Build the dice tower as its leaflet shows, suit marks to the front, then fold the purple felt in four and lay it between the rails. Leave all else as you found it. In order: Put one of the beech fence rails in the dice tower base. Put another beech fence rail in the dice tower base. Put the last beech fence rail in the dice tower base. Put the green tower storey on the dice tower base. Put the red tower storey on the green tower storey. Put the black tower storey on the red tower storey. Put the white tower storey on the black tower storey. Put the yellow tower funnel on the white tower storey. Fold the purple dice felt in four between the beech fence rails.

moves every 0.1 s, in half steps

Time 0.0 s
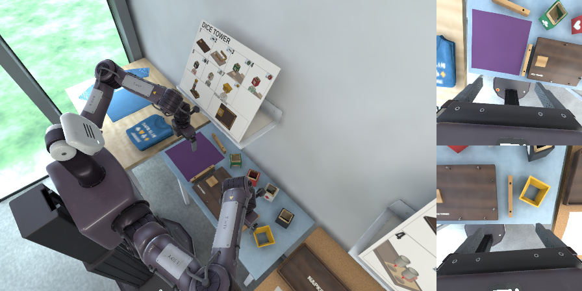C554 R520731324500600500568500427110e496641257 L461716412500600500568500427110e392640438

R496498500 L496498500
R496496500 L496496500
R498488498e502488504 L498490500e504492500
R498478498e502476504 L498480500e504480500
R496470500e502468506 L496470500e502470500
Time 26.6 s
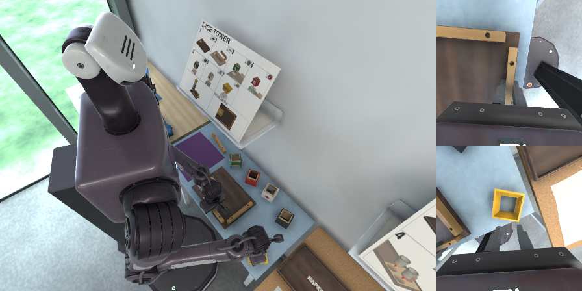C554 R530748297500600500530500405032e442689280 L492768349500600500421500439013e423692403

hold
L498504500500500500519
hold
hold
hold
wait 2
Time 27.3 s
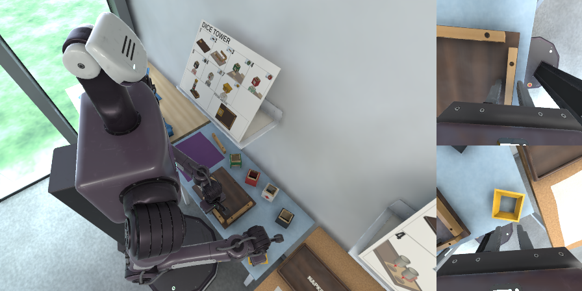C554 R530748297500600500530500405032e442689280 L492768349500600500421500439032e423692403

hold
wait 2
L498472500
L498448506500500500504
L495448538500502498500
L489460574500502496500
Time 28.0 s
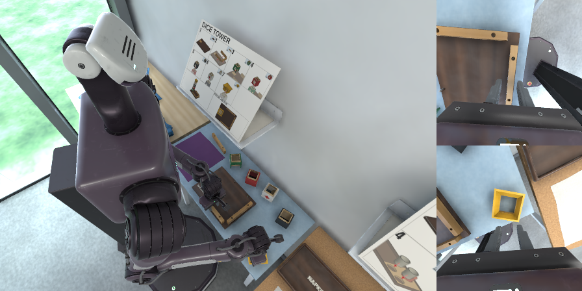C554 R530748297500600500530500405032e442689280 L491760353501600500421501439032e418691403

L488470594502502496500
L488478598502502496500
L492486600502502496500
L496492600
L502500600504502498500
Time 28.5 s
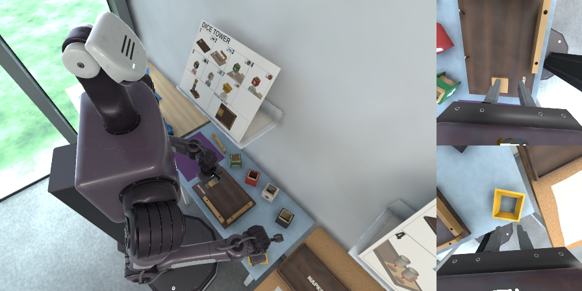C554 R530748298500600500530500405032e442689280 L489754380504600500420504441036e402686402

L504508600504504498500
L508514600502504498500
L510516598500504500500
L512512600502504502500
L512506600502504502500
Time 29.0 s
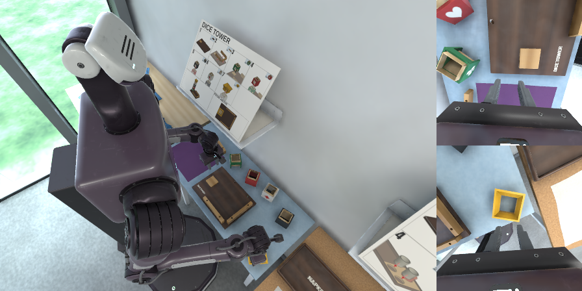C554 R530748298500600500530500405032e442689280 L492758407505600501417505444036e405688393

L512500600500506502500
L512496598500506502500
L512492598500506502500
L512488596500506504500
L512488590500504504500
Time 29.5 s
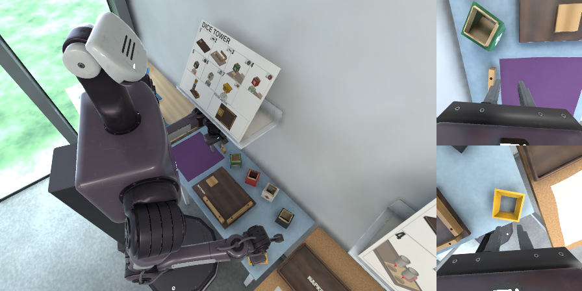C554 R530748298500600500530500405032e442689280 L495757435503600500414502449036e424693390

L512490582500504504500
L509492570500504504500
L507496554502504502500
L503498530
hold
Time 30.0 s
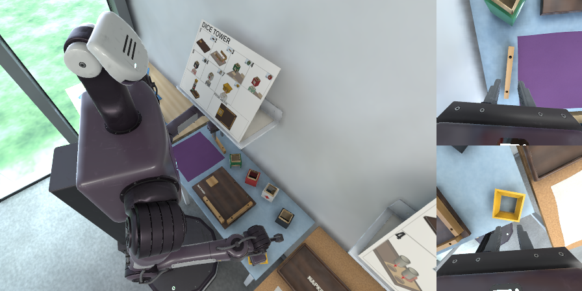C554 R530748298500600500530500405032e441689280 L498756452500600500412500452036e435693399

L498498498500500500500
hold
hold
hold
L498498498
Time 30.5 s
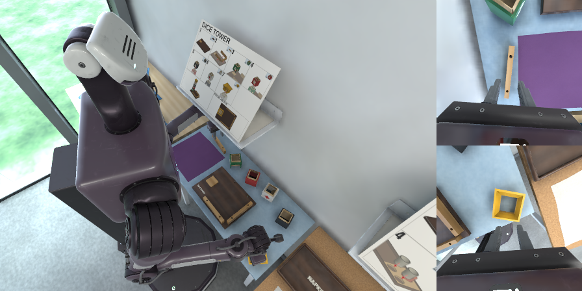C554 R530748298500600500530500405032e441689280 L498756452500600500412500452036e435693399

L500508498
L500530498
L500546498500502500500
L502550498
L500550498
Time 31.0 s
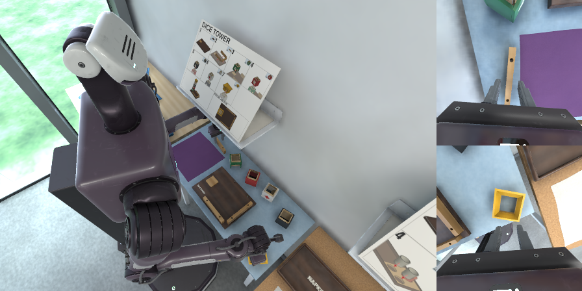C554 R530748298500600500530500405032e441689280 L498767451500600500412500453036e430692406

L500544498
L500530498
hold
hold
hold
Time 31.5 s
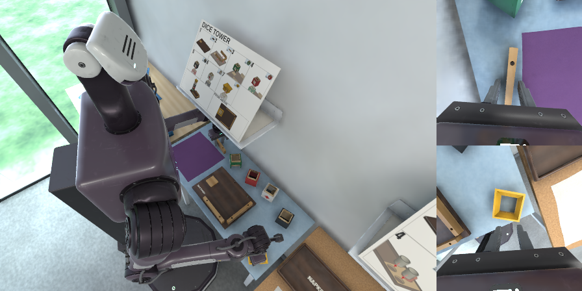C554 R530748298500600500530500405032e441689280 L498772451500600500412500453036e429690410

L498498498502500500464
hold
hold
hold
hold
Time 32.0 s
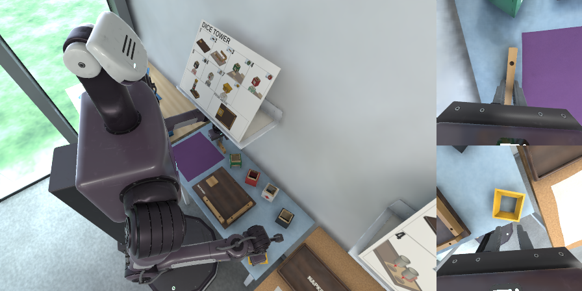C554 R530748298500600500530500405032e441689280 L498772451500600501412500453013e428690411

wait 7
L500498496
hold
hold
hold
L498470496
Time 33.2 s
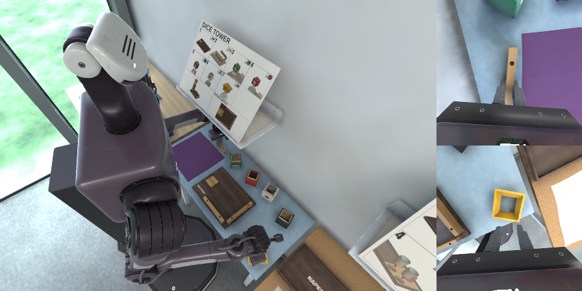C554 R530748298500600500530500405032e441689280 L498772451500600501412500453013e428690410

L498446486
L497450452500496500500
L498466416500494502500
L500474400
L504478398500496500500
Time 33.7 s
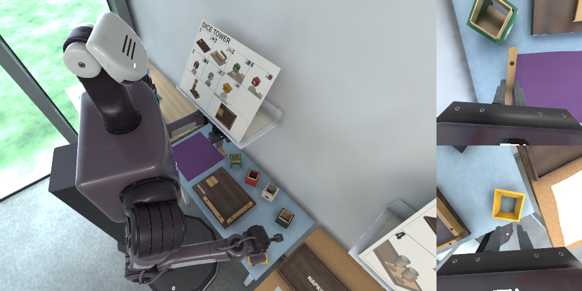C554 R530748298500600500530500405032e441689280 L499761436500600501413500450013e425693397

L510482400
L518484402
L530486405
L542490409
L548492411498496500500
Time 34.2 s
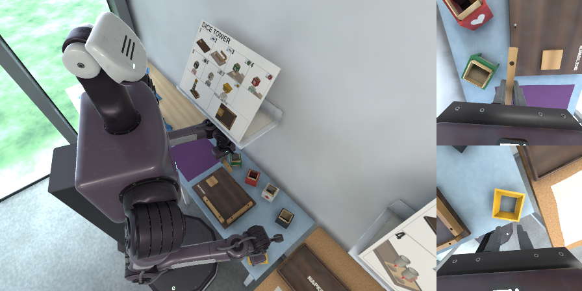C554 R530748298500600500530500405032e442689280 L506757409500600501414500449013e423693392

L550494411498494500500
L550494413500492498500
L548496415500490498500
L547498421500490500500
L543498429500492500500
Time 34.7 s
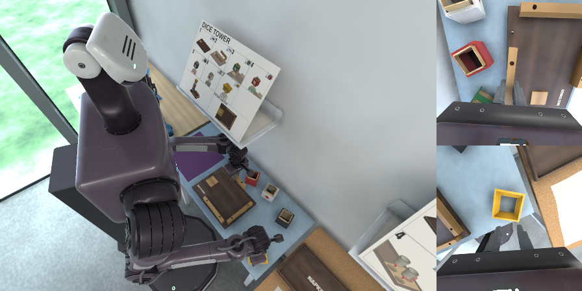C554 R530748298500600500530500405032e441689280 L520756386499600501418500442013e434693393

L537500441500492498500
L527502453498494498500
L514502474498496500500
hold
hold
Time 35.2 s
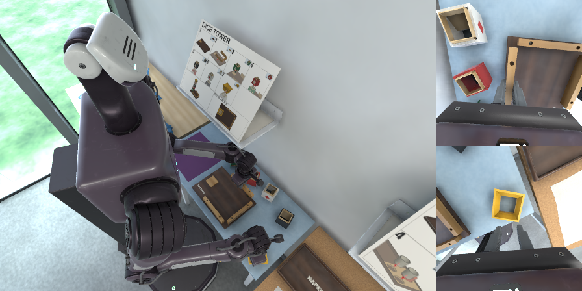C554 R530748297500600500530500405032e441689280 L527757376499600501421500438013e441693392

hold
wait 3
L498500502
hold
hold
hold
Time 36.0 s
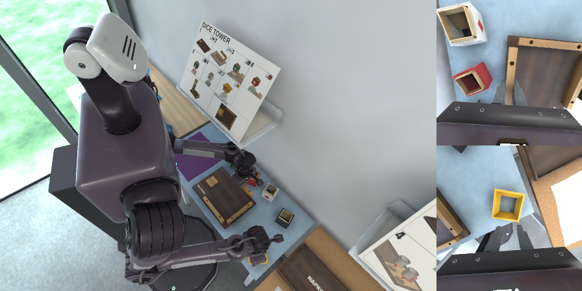C554 R530748297500600500530500405032e441689280 L527757376499600501421500438013e441693392

L496516500
L496532502
L498530502
L498520500
L498516500
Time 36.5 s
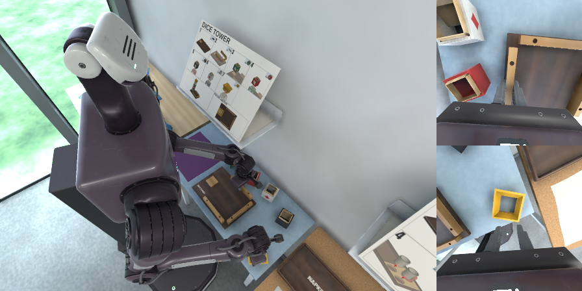C554 R530748298500600500530500405032e441689280 L526764376499600501421500438013e442693395

L498516500500502498500
L498518500
L498518500
L498510500
hold
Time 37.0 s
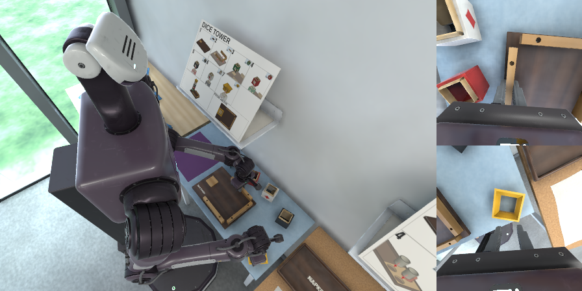C554 R530748297500600500530500405032e441689280 L526768376500600501421500439013e443692397

hold
hold
L498504500500500500519
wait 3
L498502500
hold
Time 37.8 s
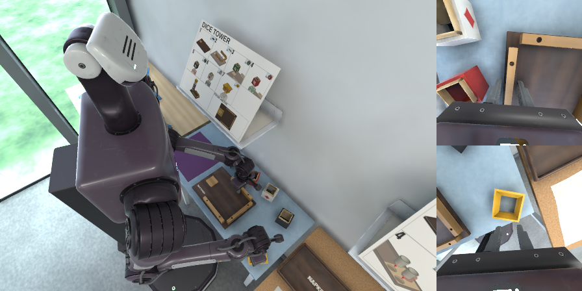C554 R530748298500600500530500405032e442689280 L526768376500600501421500439032e443692397

hold
hold
hold
hold
L498468500500500500503
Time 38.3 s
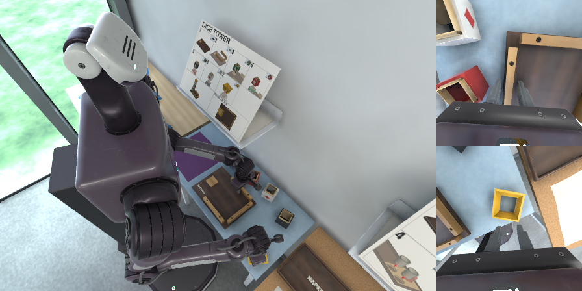C554 R530748297500600500530500405032e441689280 L526767376500600501421500439032e443692397

L494438498500500500540
L476426496500504500540
L452434497500512502540
L428478497500516502540
L412524504500518502500
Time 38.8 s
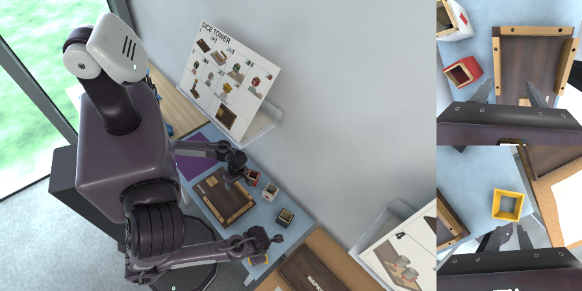C554 R530748297500600500530500405032e441689280 L515755375500600501416500446078e431693391

L417534532500524500500
L435520561498530498500
L468498585498532496500
L496478596498532494500
L520474598498530496500
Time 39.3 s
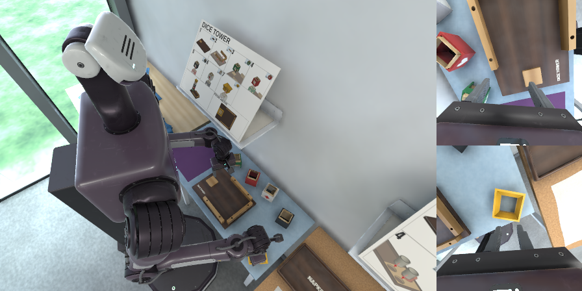C554 R530748298500600500530500405032e442689280 L505755396503600498404503472082e419692393

L534482595500526500500
L552490587502522502500
L561496577504518504500
L555502563504516504500
L541506545504512502500
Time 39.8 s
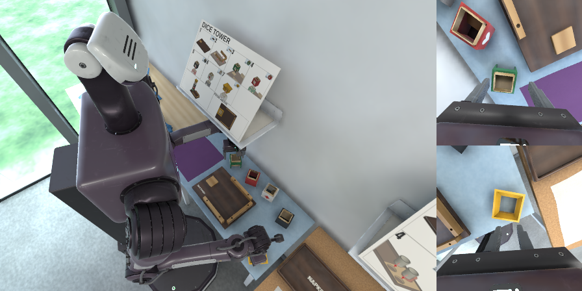C554 R530748298500600500530500405032e442689280 L519755417500600499400500491082e438693394

L518502524502506500500
L502498506
hold
hold
hold
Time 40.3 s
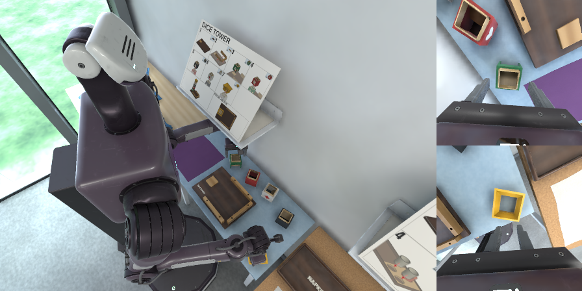C554 R530748297500600500530500405032e441689280 L520755418501600500400501493082e441693398

hold
L500500500
hold
L500498498
hold
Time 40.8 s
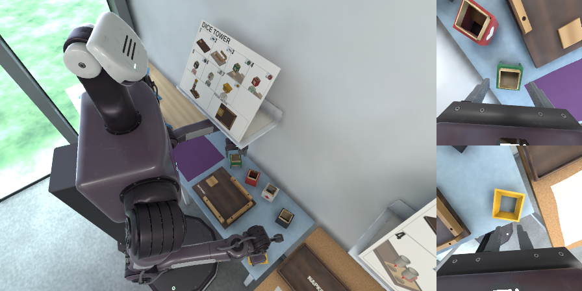C554 R530748298500600500530500405032e441689280 L521755419501600500400501493082e441693398

hold
hold
L498520498500502500500
L498540496
L498548498500502502500
L498548498
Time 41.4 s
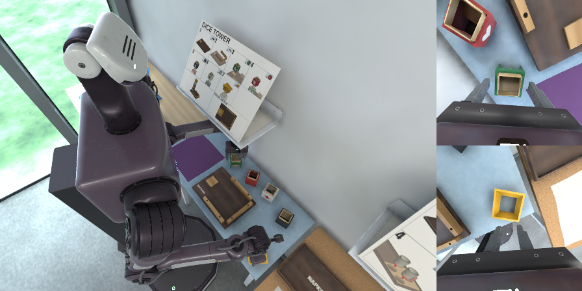C554 R530748298500600500530500405032e441689280 L521762418500600500400500494082e440692405

L498542498
L498534498
L498518498
hold
hold
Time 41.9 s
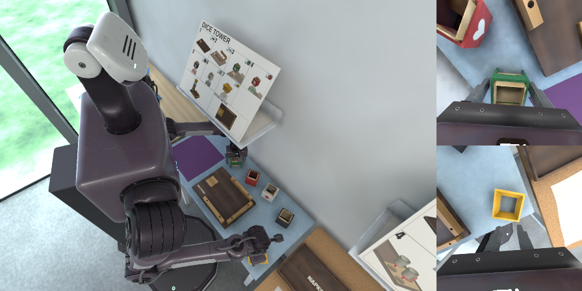C554 R530748298500600500530500405032e441689280 L521770418500600500400500494082e440691410

L500500498500500500464
hold
hold
L498498500
hold
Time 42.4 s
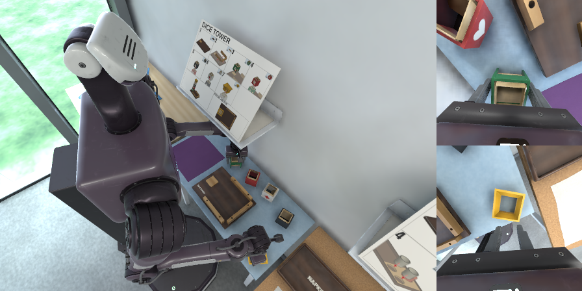C554 R530748298500600500530500405032e441689280 L521770418499600500400499494066e440691410

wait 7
L498498498
hold
hold
L498468498
L494442494500496500500
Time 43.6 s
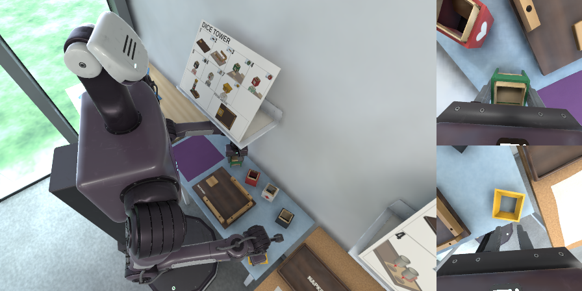C554 R530748298500600500530500405032e441689280 L521766418500600500400500494059e440691408

L474442474500486500500
L449454453500474500500
L435472443502468500500
L431488437502466500500
L431498435500464500500
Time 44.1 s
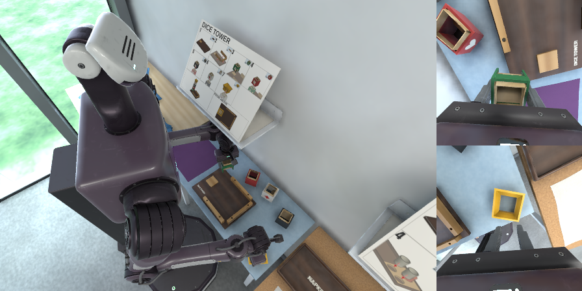C554 R530748297500600500530500405032e441689280 L506757404500600501405501468059e425693394

L433500439498464500500
L433498439498466500500
L435498439498468500500
L447506451500472500500
L463516467500480500500
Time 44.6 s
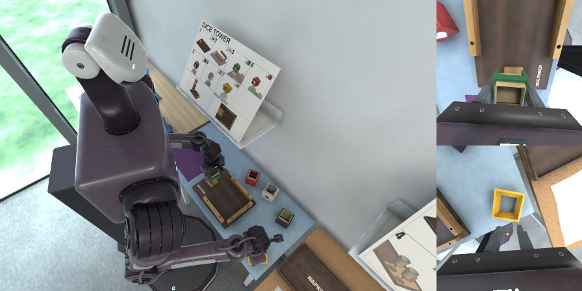C554 R530748297500600500530500405032e442689280 L490758389500600501419501441059e406688396

L482512484498490500500
hold
hold
hold
L500512496502500500500
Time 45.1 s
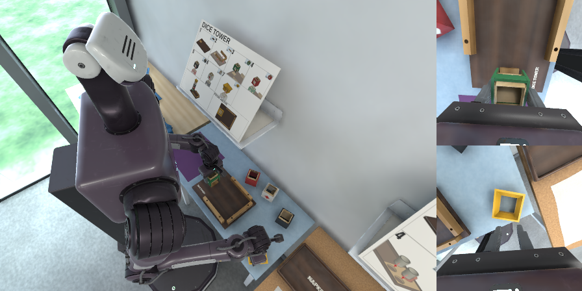C554 R530748298500600500530500405032e442689280 L489760388500600500421500439059e404687397

L502524494
L504522498
L502516498
L498514498
L496516500
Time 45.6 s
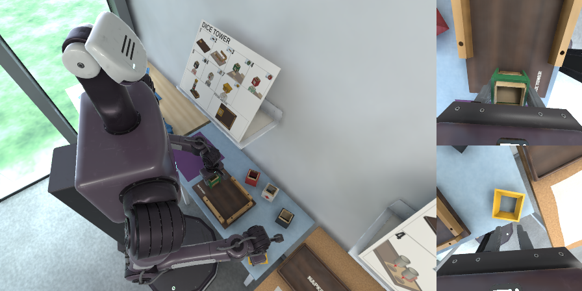C554 R530748298500600500530500405032e442689280 L490764387499600501421500439059e407688402

L496516500
hold
L494514502
hold
L494510502
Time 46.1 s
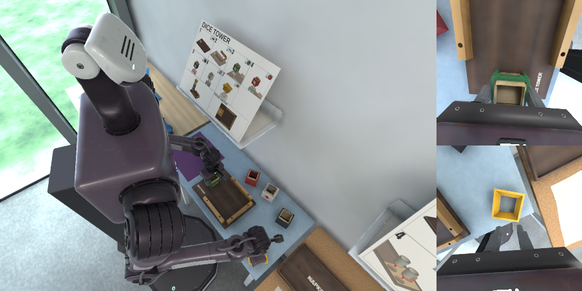C554 R530748297500600500530500405032e442689280 L490765387500600501421500439059e407688402

L494498502
L494486502
L496474502
L496470500
L498480498
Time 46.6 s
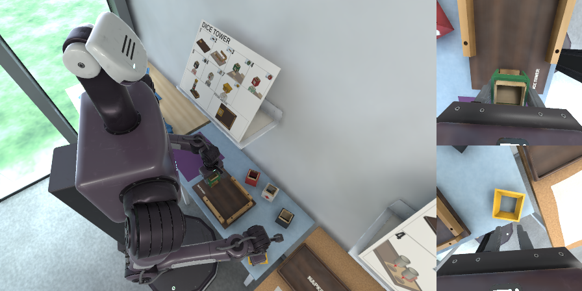C554 R530748298500600500530500405032e442689280 L490760387500600500421500439059e405687399

hold
hold
hold
L500508498494500496500
L500516498490498492500
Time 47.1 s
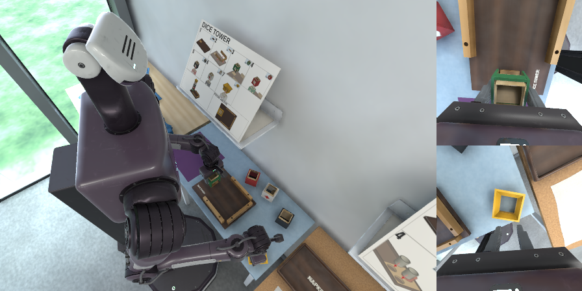C554 R530748298500600500530500405032e442689280 L490761387502600497421500439059e405687398

L498520500492498494500
L498520500496500496500
L500520500
L500518500
hold
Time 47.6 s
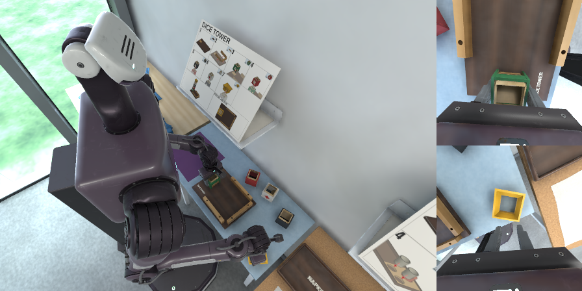C554 R530748298500600500530500405032e442689280 L490766387504600495421500438059e405687401

hold
L500504498500500500519
hold
hold
L500504498
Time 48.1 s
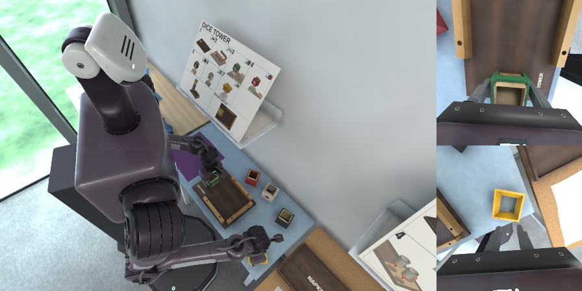C554 R530748298500600500530500405032e442689280 L490767387504600495421500438078e405687401

hold
hold
hold
hold
hold
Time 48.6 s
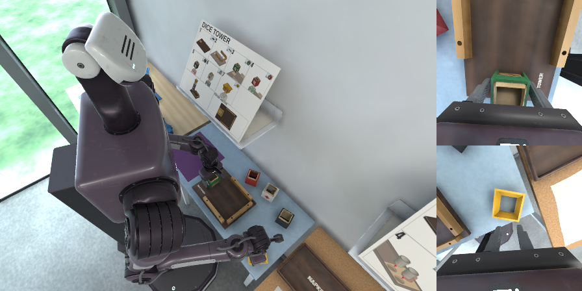C554 R530748298500600500530500405032e442689280 L490767387504600495421500438078e405687401

L500468498
L502438498500500498504
L508428490498494496500
L520434482496488496500
L551458467492480492500
